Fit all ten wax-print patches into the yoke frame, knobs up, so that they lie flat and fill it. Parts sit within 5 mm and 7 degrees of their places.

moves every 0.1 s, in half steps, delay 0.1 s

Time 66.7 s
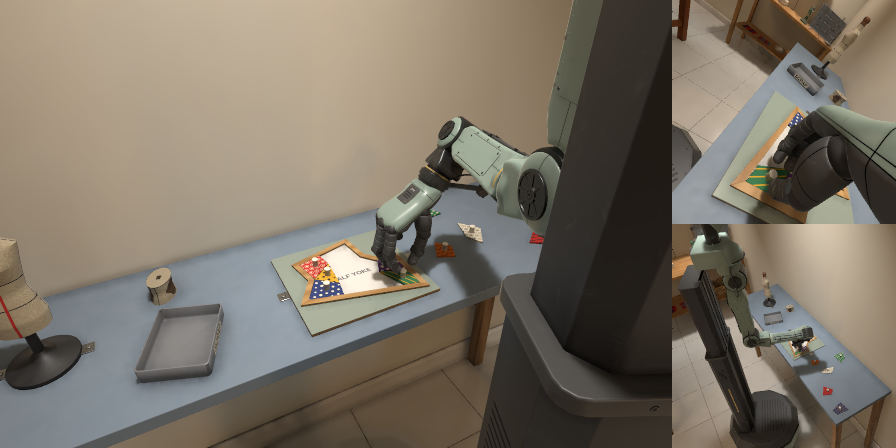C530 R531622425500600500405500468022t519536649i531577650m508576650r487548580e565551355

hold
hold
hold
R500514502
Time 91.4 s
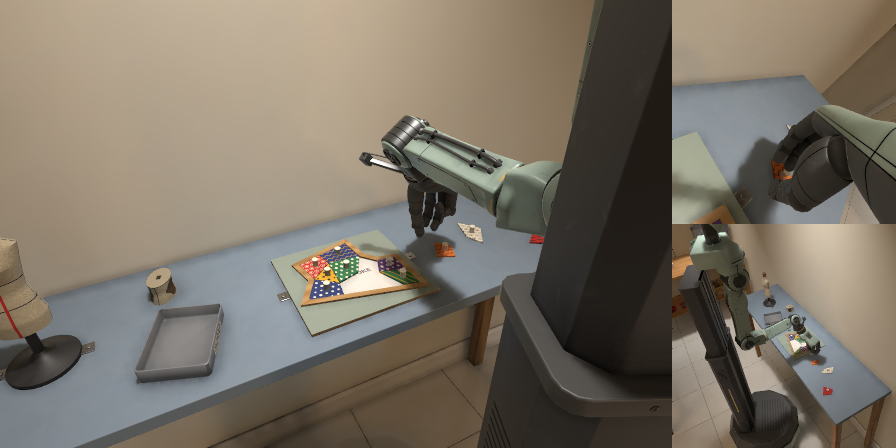C530 R552616451499600500569501572022t519536649i531577650m509577650r487548580e569551347

R614502530500508496500
R610500524502502496500
R607500516502498498500
R605500511502494498500
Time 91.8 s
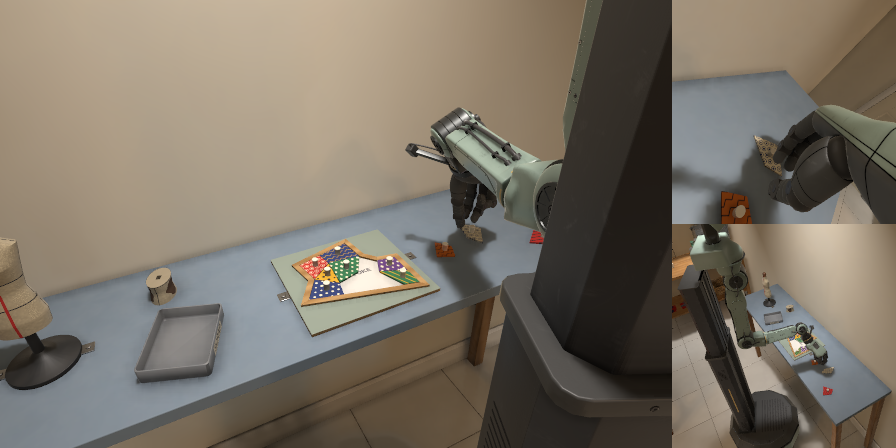C530 R574616456499600499572501570022t519536649i531577650m509577650r487548580e566551347

R604500507502490498500
R602502505502490498500
R600510503500490496500
R598516503500488496500
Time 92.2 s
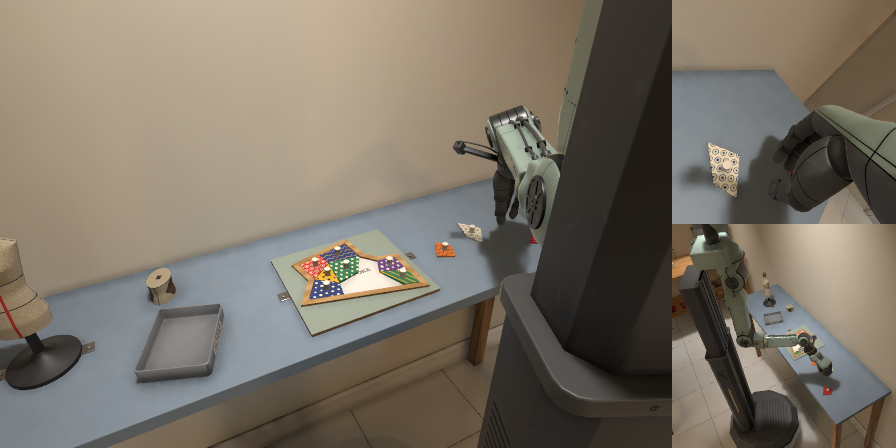C530 R599617458499600500566501575022t519536649i531577650m509577650r487548580e564551350

R584522501500488498500
R568522500502492498500
R546518500502494498500
R530512501
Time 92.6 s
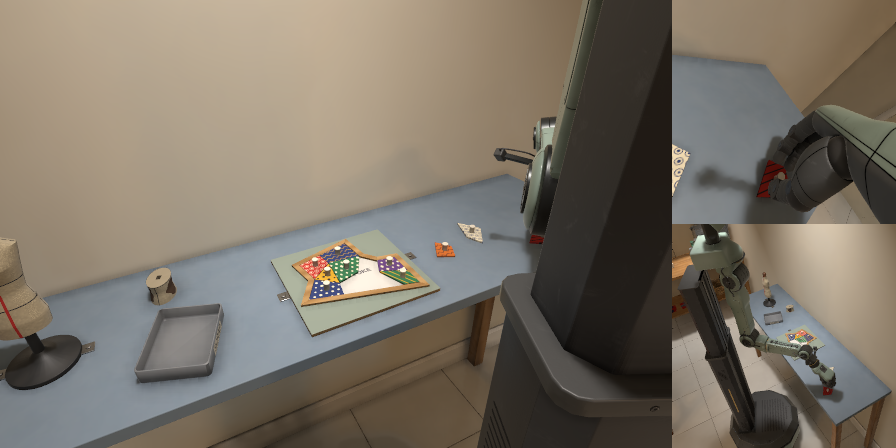C530 R617621458499600500560500580022t519536649i531577650m509577650r487548580e565551355

R514506501
R504502500
hold
hold
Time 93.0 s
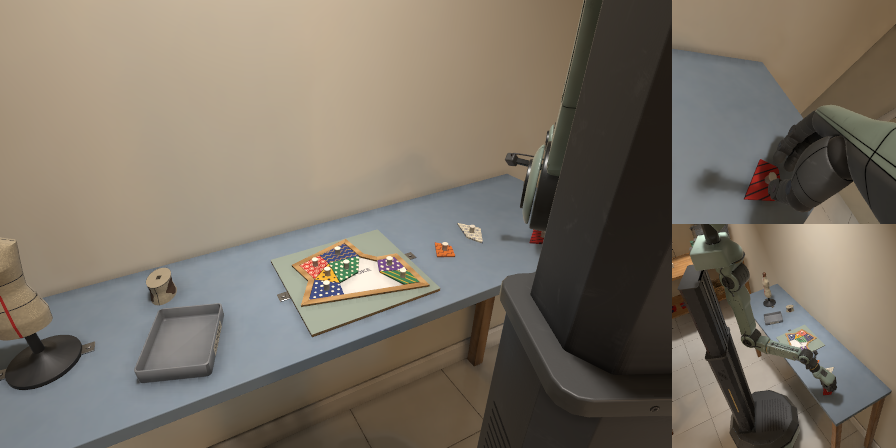C530 R619622458500600500560500580022t519536649i531577650m509577650r487548580e565551356

R500512500
R498524500t500502500i500498500m500498500
R498528500t500503499i500499500m500498499r500500499
R500526500r500500498
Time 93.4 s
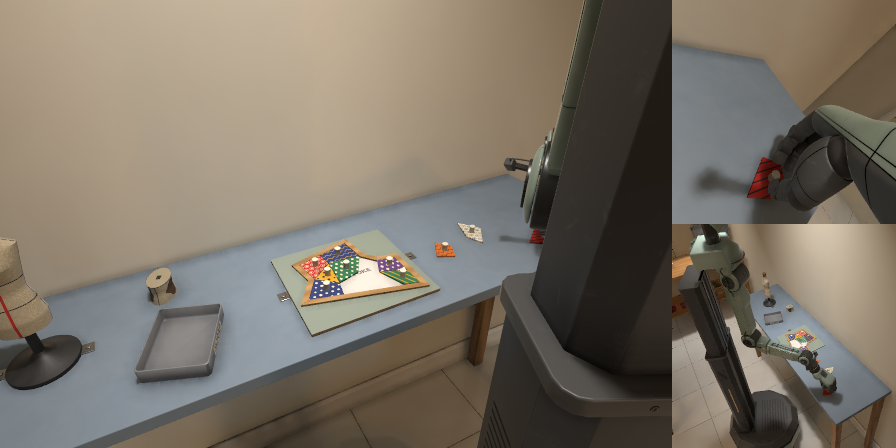C530 R619627458500600500560500580019t520537649i531576650m509576650r487548579e566551356

R500518500t500503500i500497500m500497500r500500501
R500510502500500500500t500503500i500495500m500496500r500500501
Ri500495500m500495500
Rt500504500i500495500m500495500
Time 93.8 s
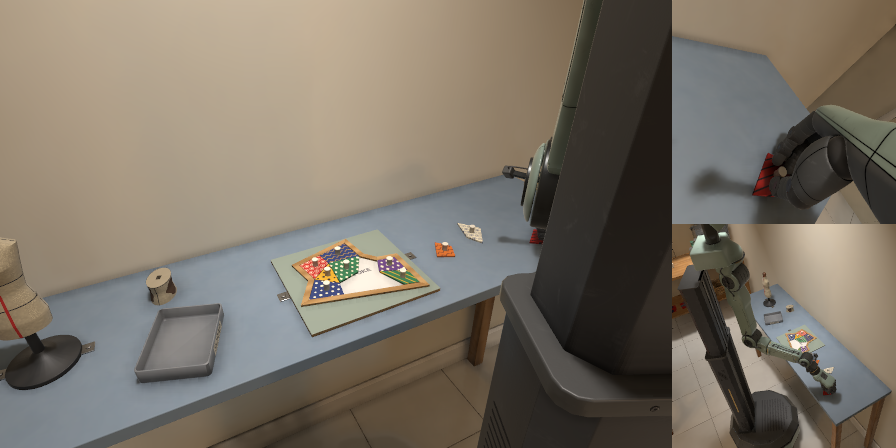C530 R619629458500600500560500580012t520541648i531571650m509571650r487548580e566551357

Ri500495500m500495500
Rt500503500i500494500m500495500
Rt500499500i500494500m500499500
Rt500501499i499499499r500500499
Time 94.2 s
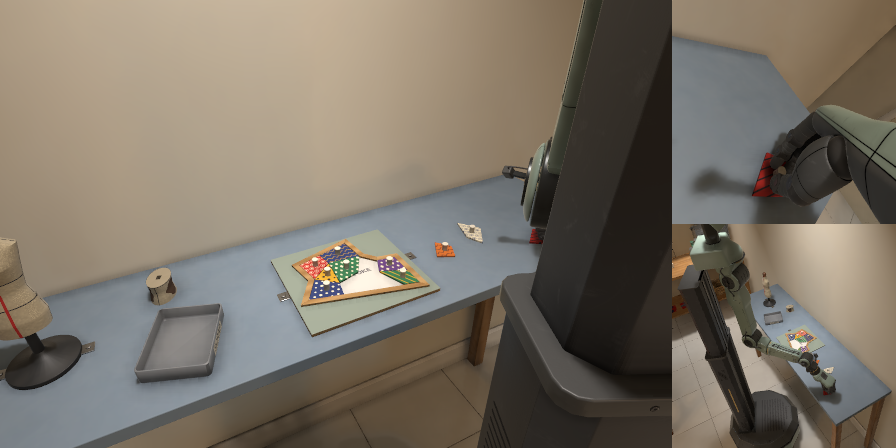C530 R619629458500600500560500580005t520542649i531566651m509567650r487548580e566551357

R500498500m499500499r500500498
R498482498500498500500
R494464497500494500500t500503500m500498500r500500498
R474452496500480500500i500499500
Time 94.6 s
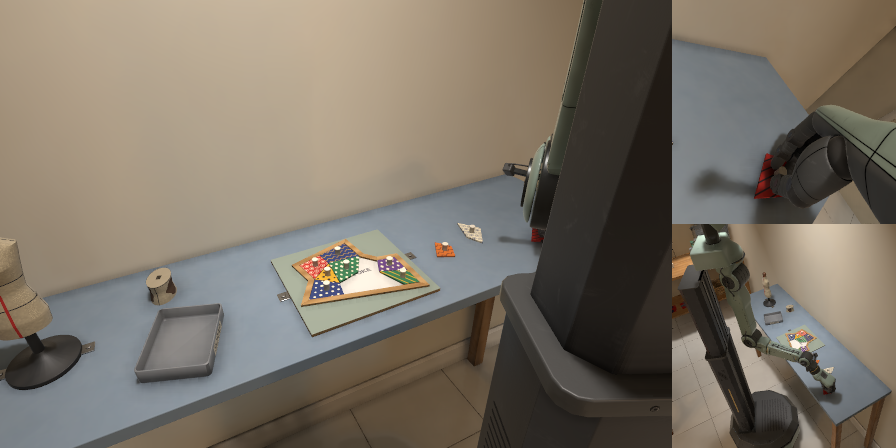C530 R619625458500600500558500581005t520543648i530567650m508567650r487548578e565551356

R455450492500464500500t500502500m500499500
R435462488500450500500
R423476487498440500500
R415488486500434502500
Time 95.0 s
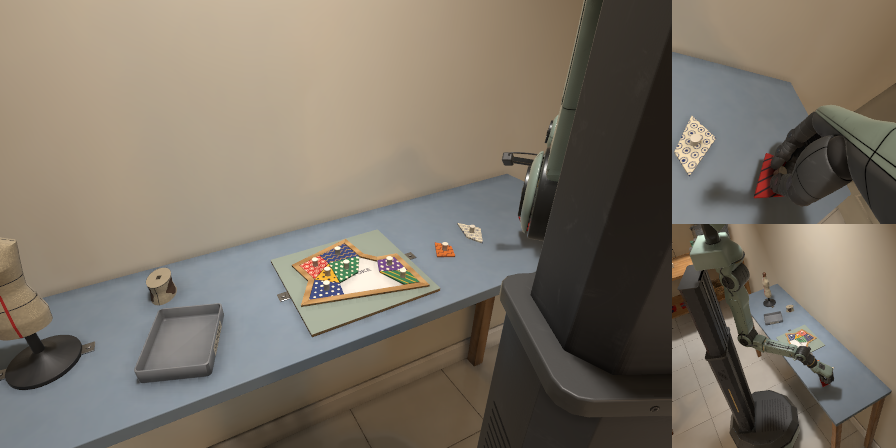C530 R605617456501600500526500597005t520543649i531567650m508567650r487548577e562551350

R411498486500430502500
R409500484500428502500
R405500484500428502500
R401502481500430504500
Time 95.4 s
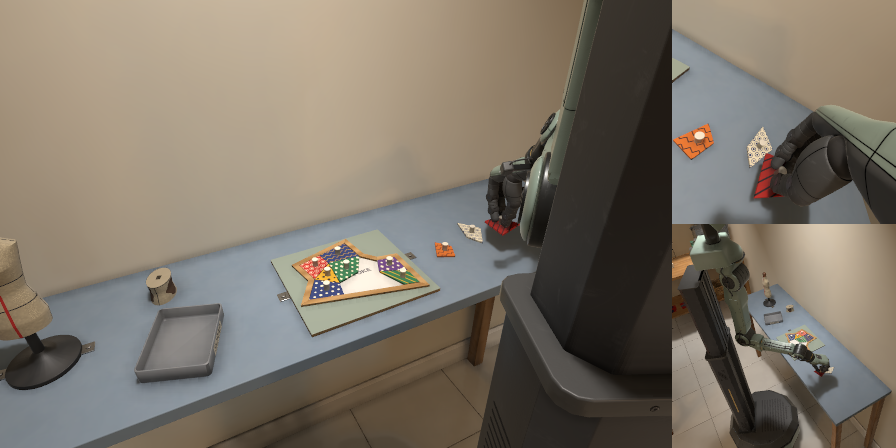C530 R585616452502600500473500596005t520543649i531567650m508567650r487548577e561551347

R398502477498430504500
R390502472498428502500
R386502470500430502500
R385502464500432504500
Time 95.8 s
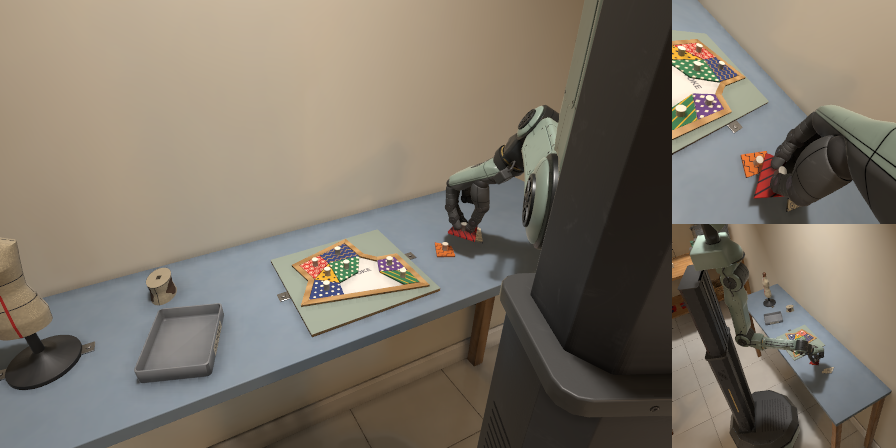C530 R565616447502600500433501574005t520543649i531567650m508567650r487548577e562551347

R383502461498436504500
R383502458498442502500
R384502454498446502500
R386502450500452504500
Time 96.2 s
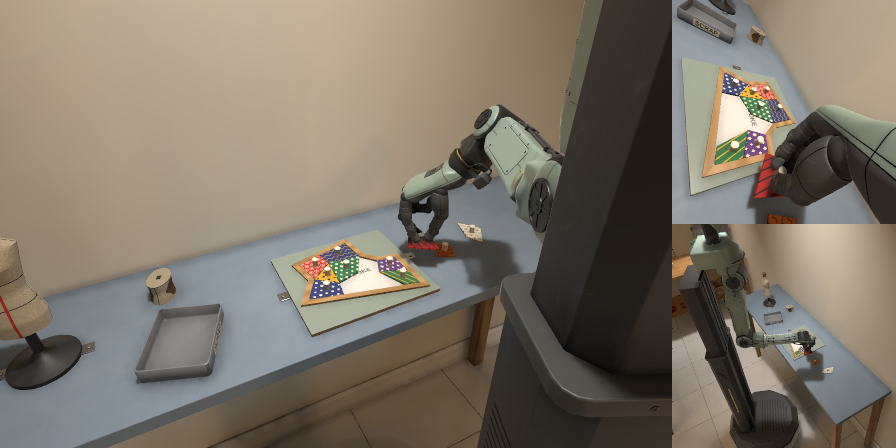C530 R537616437502600500405502531005t520543649i531567650m508567650r487548577e565551347

R390502446500456504500
R398506445498464504500
R408512448498472502500
R428522455500478502500
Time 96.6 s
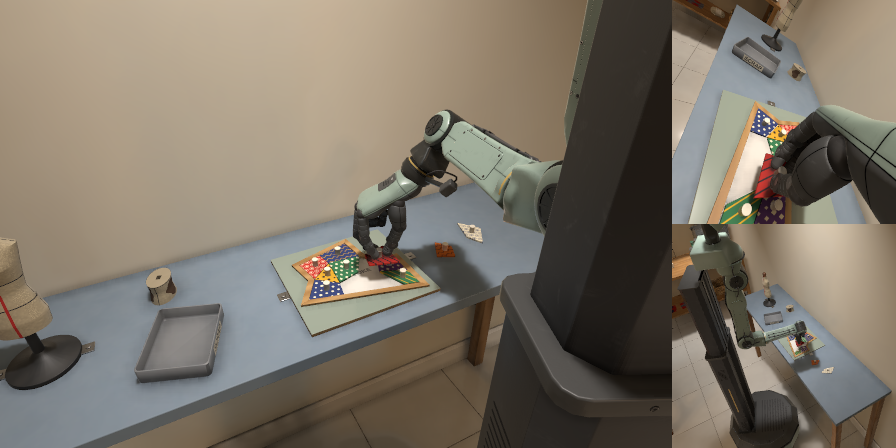C530 R515618426501600500400501504005t520543649i531567650m508567650r487548577e568551347

R447530465500484504500
R468532479498492504500
R487530493
R496518498
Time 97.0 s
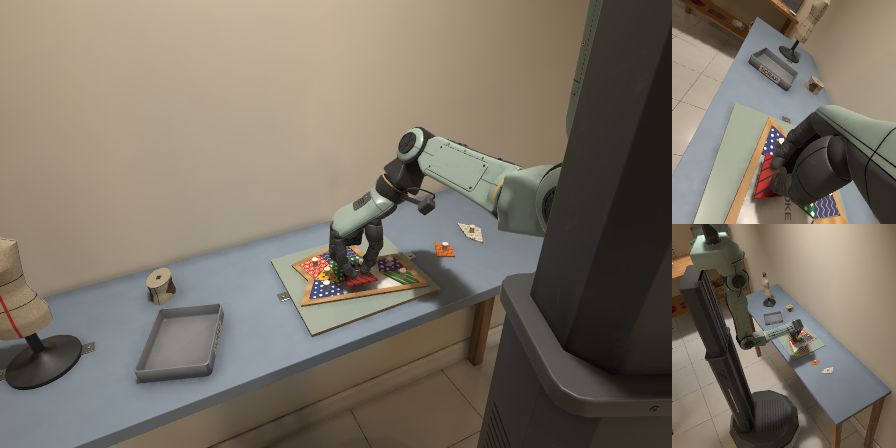C530 R507624421500600500400500496005t520543649i531567650m508567650r487548577e568551349

R498506498
hold
hold
R500504500500506500500
R500508500500512500500
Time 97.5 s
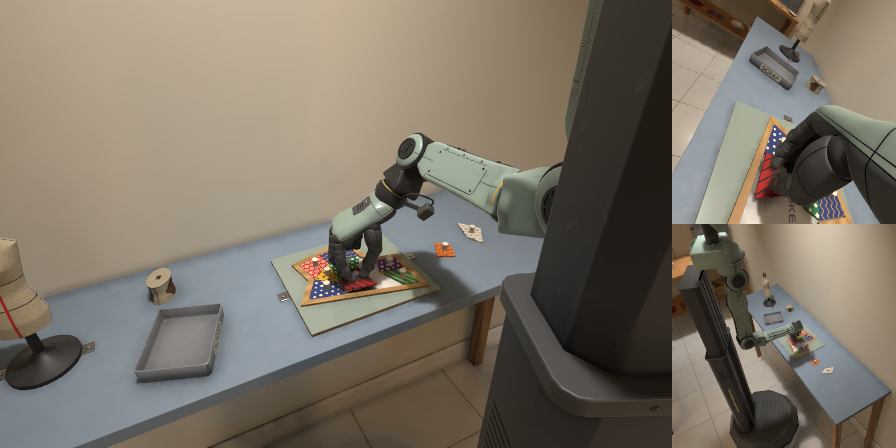C530 R507625420500600500400500497005t520543649i531567650m508567650r487548577e568551348

R500510498500510500500
R500510498t499501500
R498508498t500501500i500499500
R494504497t500499500i500501500m500501500
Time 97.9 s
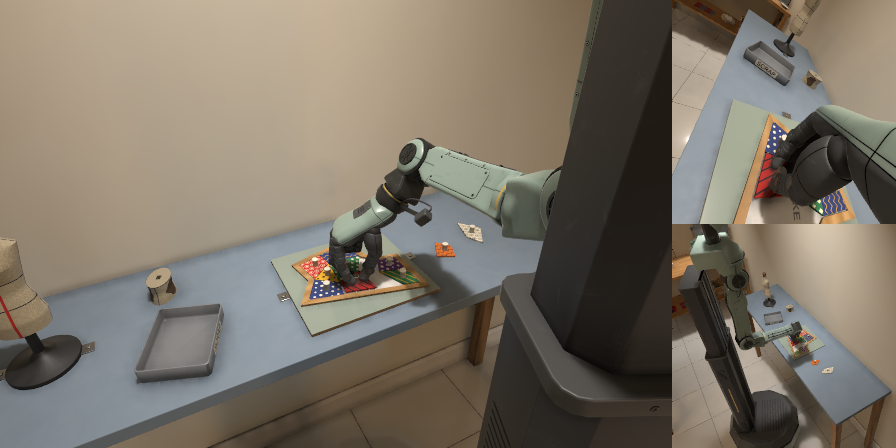C530 R507627420500600500400500503005t519543649i531567650m508567650r487548577e569551347

R496504498
Rt500499500i500502500m500502500
Rt500498500
Rt500496500i500503500m500503500
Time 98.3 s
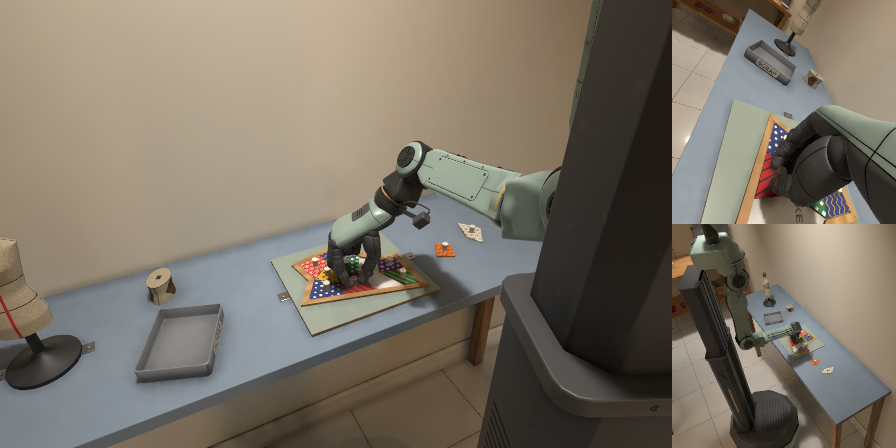C530 R506628420500600500400500503008t519542649i531568650m508569650r487548577e569551347

R500498500t500493500i500506500m500506500r500500501
R500496500t501493500r500500502
Rt500497500r500500502
Rt500501500r500500502
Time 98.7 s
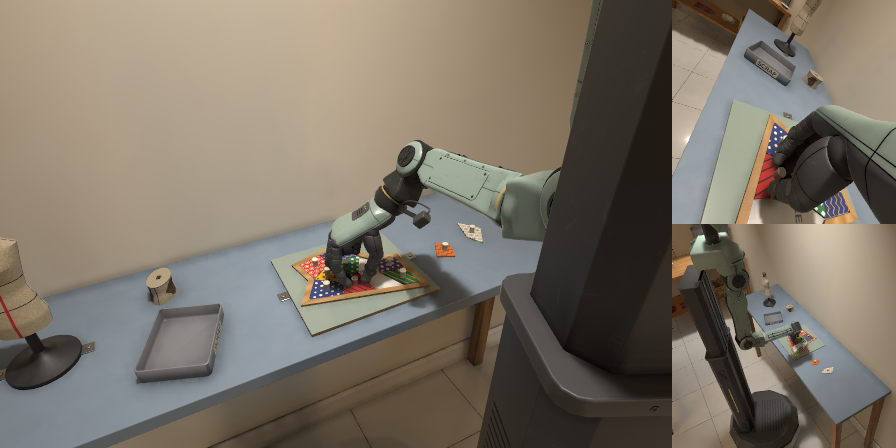C530 R506627420500600500400500503020t519535649i531574650m508575650r487548579e569551347

hold
Rt500502500
R500498500t500499500i500502500m500502500
R500484500
R504468502
R521460512500494500500
